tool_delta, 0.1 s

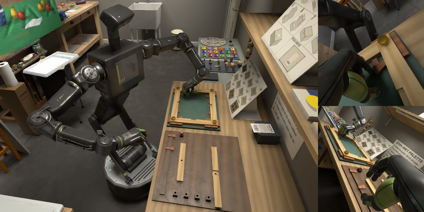R -120 774 717, 38 86 34, 65 -51 57, 36, tips 15 22 124, 24 72 125, 6 72 125, -10 40 66, -22 39 59. L 190 891 1286, 1 100 0, 100 -1 -8, 18, tips 15 -24 125, 15 -71 126, 6 -43 74, -10 -40 66, -22 -39 59. Base. Camera 926, -2 61 79, 100 3 0

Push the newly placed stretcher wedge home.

R500500500500500500499t500500500i500500500m500501500r500500500l500500500 L503499500500500500501t500500500i500500500m500499500l501500500 B500500500
